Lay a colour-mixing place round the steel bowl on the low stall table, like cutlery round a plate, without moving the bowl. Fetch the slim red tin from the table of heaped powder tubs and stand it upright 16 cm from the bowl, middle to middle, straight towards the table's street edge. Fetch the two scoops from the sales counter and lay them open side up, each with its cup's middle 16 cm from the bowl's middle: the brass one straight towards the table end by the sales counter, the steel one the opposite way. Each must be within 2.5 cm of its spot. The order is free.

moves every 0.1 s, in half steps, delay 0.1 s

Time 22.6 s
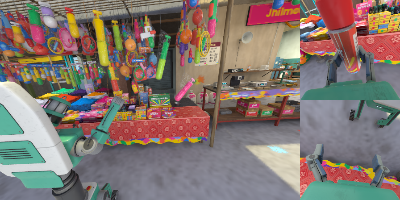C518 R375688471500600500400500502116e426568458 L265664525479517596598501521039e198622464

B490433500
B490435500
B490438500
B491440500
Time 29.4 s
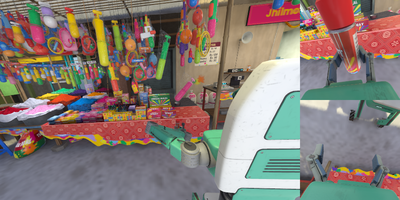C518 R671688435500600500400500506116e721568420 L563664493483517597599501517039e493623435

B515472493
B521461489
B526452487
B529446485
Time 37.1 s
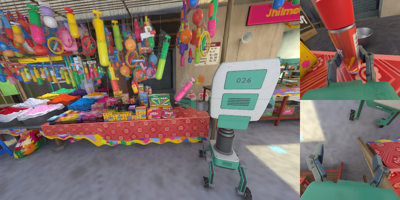C518 R780688567500600500405500532116e825568539 L634688719471517594595500530039e606632611

L498522506
L498516502
L500512498
hold
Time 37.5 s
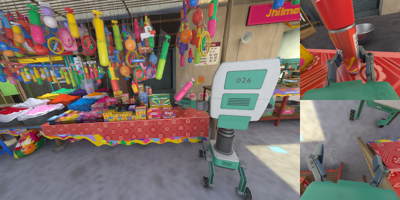C518 R780688567500600500405500532116e825568539 L633694721471517594595500530039e610636611

hold
L502498498500500500540
L502498498500500500540
L502498498500500500540
L502498498500500500540
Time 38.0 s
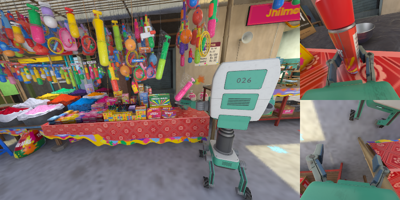C518 R780688567500600500405500532116e825568539 L633695721471517594595500530043e610636612

L500494498500498500529
hold
L500494498500500500500
hold
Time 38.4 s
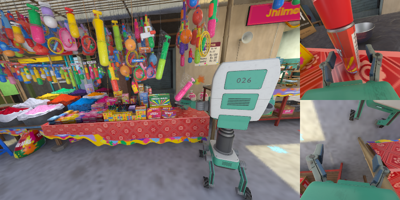C518 R780688567500600500405500532116e825568539 L633695721470518594595500530079e611637612

hold
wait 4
L498494498
hold
hold
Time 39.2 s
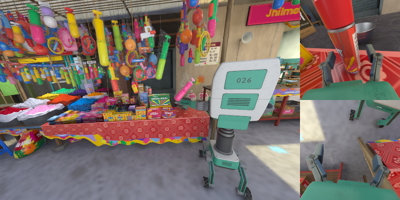C518 R780688567500600500405500532116e825568539 L633695721470518594595500530081e610636612

hold
L510484473
L516472447
L519460435498504500500
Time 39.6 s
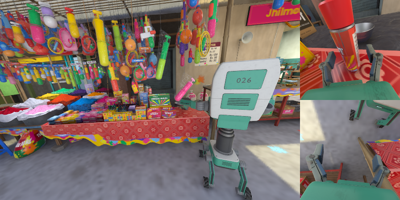C518 R780688567500600500405500532116e825568539 L634693718470518594595500530081e609635611

L519454435492510499500
L521440435482522501500
L523426434474534500500
L524416430468542499500
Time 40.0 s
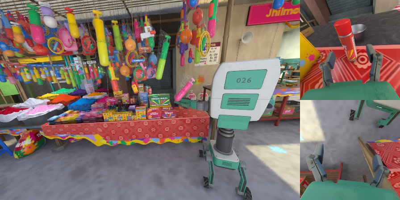C518 R780688567500600500405500532116e825568539 L638683705481526595598502519081e596626607

L526414428466546499500
L530416424466548503500
L536420421469546508497
L545426419473546512500e461462457
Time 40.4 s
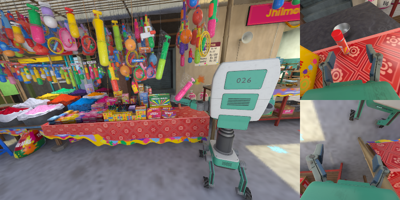C518 R780688567500600500405500532116e825568539 L644667690510548587599504487081e578612594

L551434418476544518496
L555440414480544522500
L559444412482544527500
L559444412482544527500
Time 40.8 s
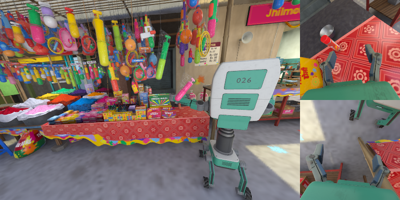C518 R780688567500600500405500532116e825568539 L654654673527563573589512456077e571605586

L561444413484542527497
L559446412484542527500
L559446410484544529500
L557444410484544529500
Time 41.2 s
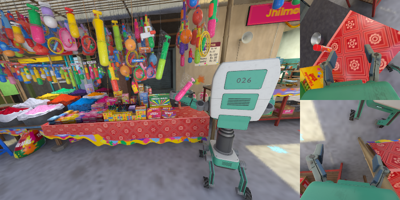C518 R780688567500600500405500532116e825568539 L666643655533576556569521431074e573595585

L559444410484542529496
L559446410482542529500e549444518
L559446410482544527500
L557444410484544527500
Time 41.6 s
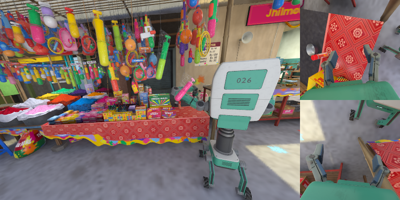C518 R780688567500600500405500532116e825568539 L677634640531587539544523413070e581583588

L557442410484542527497
L557444410484542529500
L559444410484544529500
L557446410482544527500
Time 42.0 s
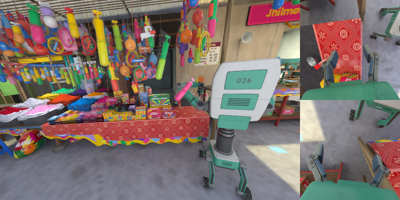C518 R780688567500600500405500532116e825568539 L690622620521596519508517402067e594571590

L557444410482542527497
L557444412484542527500
L553448416486540525500
L535466445489526517500
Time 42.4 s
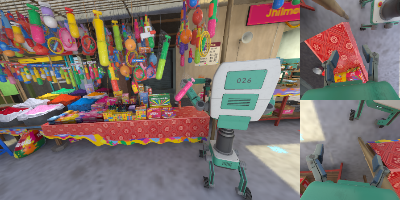C518 R780688567500600500405500532116e825568539 L701611602505600503475504403064e612560591

hold
hold
hold
hold
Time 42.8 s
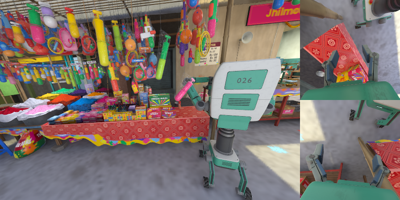C518 R780688567500600500405500532116e825568539 L704608597500600499468499405064e620557591

hold
hold
L498500498
hold
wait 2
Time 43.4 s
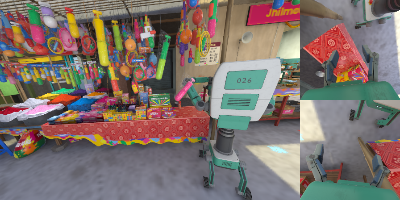C518 R780688567500600500405500532116e825568539 L704609597500600499468499405064e620557592

B499496502
B494486509
B488472518
B483459526
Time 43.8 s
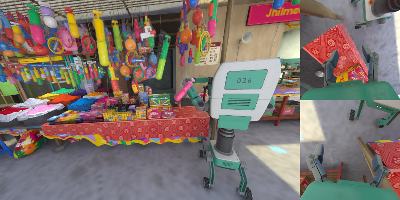C518 R780688567500600500405500531116e826568539 L704609597500600499469499405064e620557589

B480449532
B479444535
B479445535
B480452532
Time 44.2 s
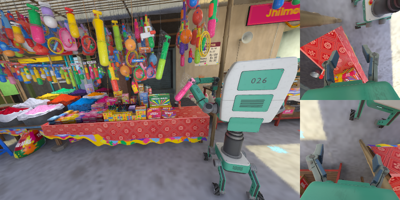C518 R791688559500600500403500523116e840568535 L713609582500600499477499403064e631557568

B484462526
B489475517
B495488508
B500493503
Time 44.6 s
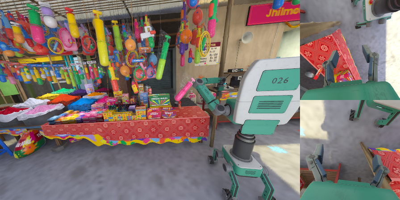C518 R801688553499600500401499515116e850568534 L722608570499600500485500401064e638557550

B502486503
B502473505
B502460508
B503449510
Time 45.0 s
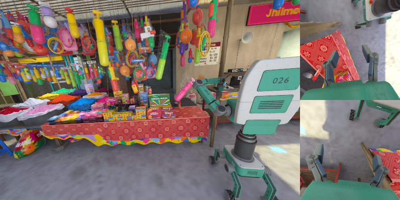C518 R803688554501600500401501514116e854568535 L722609570501600499486499401064e643557549

B504442512
B505438513
B505435514
B505432515
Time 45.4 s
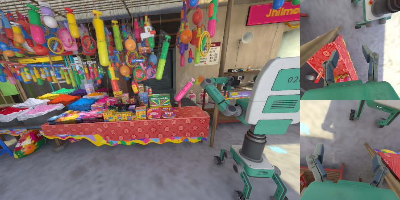C518 R826688554500600500401500511116e877568536 L746609567500600499489499401064e665557544

B505432515
B505434514
B505438513
B504443512
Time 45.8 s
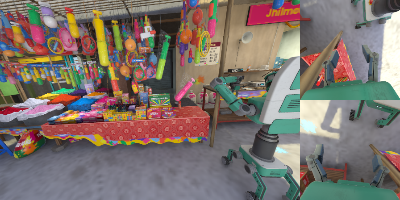C518 R851688556500600500400500507116e901568540 L770609566500600499493499400064e689557538

B504451511
B503461509
B502471506
B501483503
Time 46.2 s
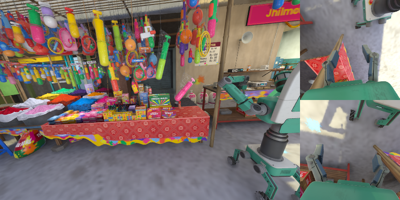C518 R869688558499600500400499503116e920568544 L788608565500600499497499400064e708557535

hold
hold
B500500500
R498496502502500500500
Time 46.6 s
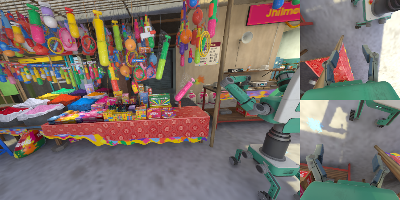C518 R873688558500600500400500503116e923568545 L791609565500600499497499400064e711558534

R495494514506498504500
R483484533513496511500
R464472553523492516500e491484491
R446456572530486520500e481474488
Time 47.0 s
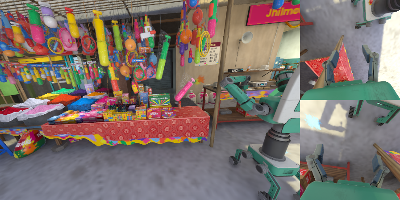C518 R871687561497600504400497501116e924567544 L791609565500600499497499400064e712557535

R429440583536482527500e477468484
R415422588541476533500e479466480
R403402583543468536500e476462476
R392382570543458536500e474458470
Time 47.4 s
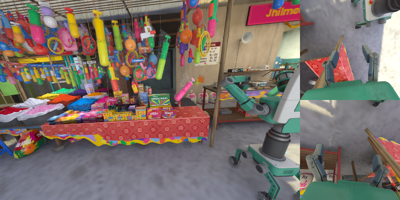C518 R857676578477594526403480486116e920561541 L791609565500600499497499400064e712557535

R388368549539450535500e473456466
R388362523536442531500e471456462
R396364494530436524500e471456460
R411376465525430514500e471460456
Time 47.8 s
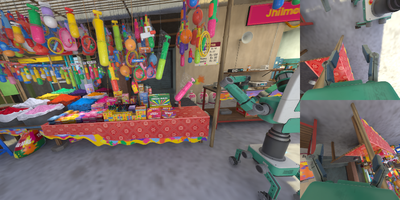C518 R834650589444575536421467448116e913550533 L791609565500600499497499400064e712557535

R432392442520426502500e470462453
R458412428515428487500e468462451
R486432427510434475500e466464451
R512448431507440462500e466468451
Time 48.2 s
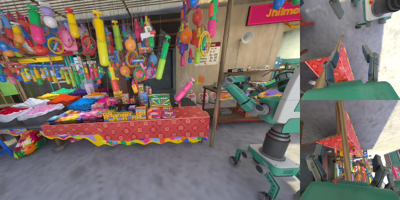C518 R819628579430570514459476412116e906541522 L791609565500600499497499400064e712557535

R535460441506450454500e466472451
R552464454504460448500e466476453
R561466467504470446500e467480457
R566464479506478446500e471484462
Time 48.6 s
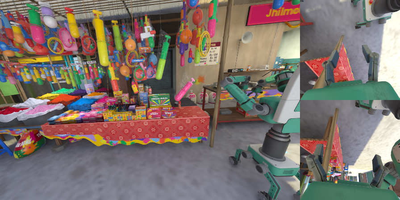C518 R825619567453588495488488401116e900535510 L791609565500600499497499400064e712557535

R565464487508486450500e473486466
R559464493507492456500e476490472
R548468496507496464500e480492478
R536474497506498472500e485496485
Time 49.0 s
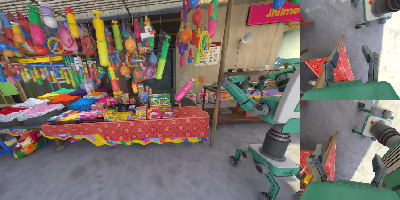C518 R838612564486599497497496400116e895531502 L791609565500600499497499400064e712557535

R522482498503498482500
R512492497
R504496498500500498500
R502498498
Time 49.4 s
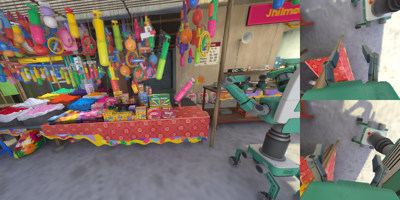C518 R843609564500600500498500400116e893531499 L791609565500600499497499400064e712557535

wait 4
R502496496
hold
hold
hold
B500499500
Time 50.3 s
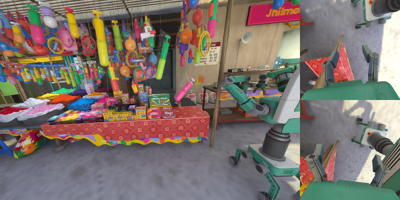C518 R843609564500600500498500400116e893531499 L791609565500600499497499400064e712557535

B502496500
B504491500
R506498498 B507485500
B510478500
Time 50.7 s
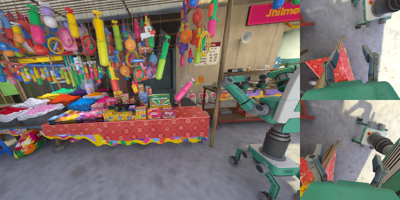C518 R845609565500600500498500400116e895531500 L793609566501600499497499400064e714557536

B512473500
B514468500
B517463500
B520458500
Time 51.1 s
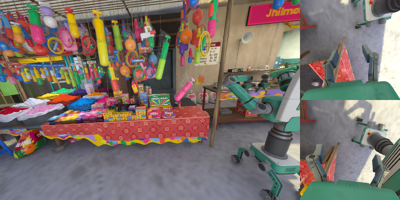C518 R858609569500600500498500400116e906530504 L805609571500600499497499400064e726557540

B522454500
B523450500
B525446501
B526442501
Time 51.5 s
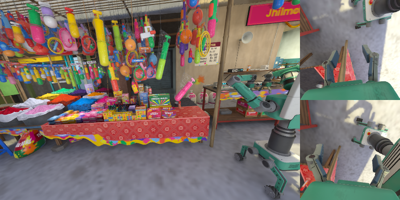C518 R878609578500600500498500400116e925530512 L825609580500600499497499400064e745557549

B528439500
B529436500
B530434500
B531432500
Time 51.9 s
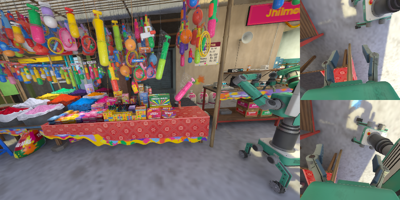C518 R904609589500600500498500400116e951530523 L851609591500600499497499400064e770557559

B531431500
B532430500
B532430500
B532431500
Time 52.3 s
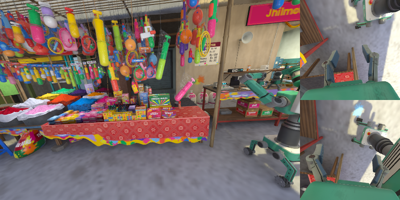C518 R933609602500600500498500400116e980530535 L881609603500600499497499400064e799557571

B531432500
B531432500
B530433500
B529436500
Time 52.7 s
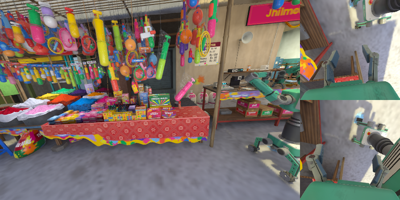C518 R962609614500600500498500400116e999531548 L909609615500600499497499400064e827557584

B528439500
B527442500
B525445500
B523449501
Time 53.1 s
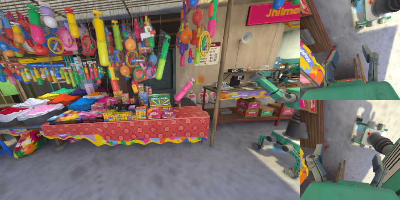C518 R988609625500600500498500400116e999531559 L935609626500600499497499400064e854557595

B522452501
B520457500
B517462500
B515467500
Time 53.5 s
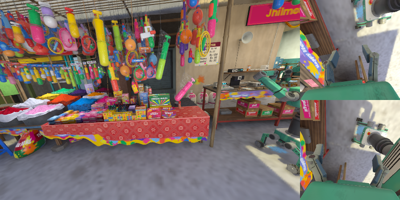C518 R999609633500600500498500400116e999531568 L955609635500600499497499400064e874557603

B513472500
B510478500
B507484500
B505490500
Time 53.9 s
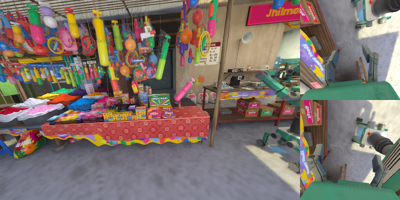C518 R999609638500600500498500400116e999531573 L966609639500600499498499400064e886557608

B503495500
B502496500
B503493500
B505488500
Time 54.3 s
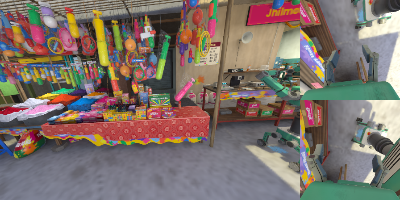C518 R999609639500600500498500400116e999531575 L968609640500600499498499400064e889557610

B508482500
B511476500
B513470500
B516465500
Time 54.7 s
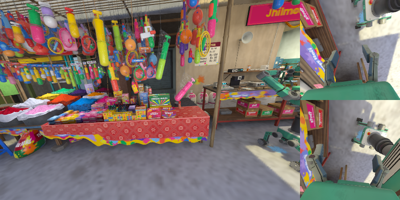C518 R999609643500600500498500400116e999530577 L976609644500600499497499400064e897557613

B518461500
B520456500
B522452500
B525448500
